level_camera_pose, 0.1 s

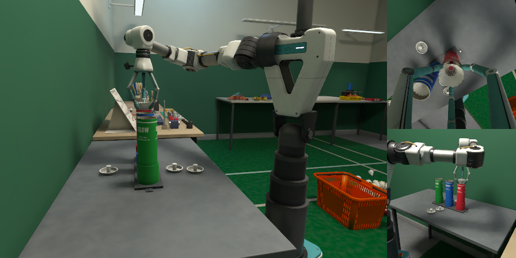R -214 121 1082, 0 100 -1, 77 0 64, 49, tips 0 -32 199, 26 15 199, -26 15 199. Base. Camera 374, 0 20 98, 100 -2 0
R447530520500600499577500564049t500500500i500500500m500500500 B500500500

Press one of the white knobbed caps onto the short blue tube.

R447528520500600499577500564068t500491500i509505500m491505500
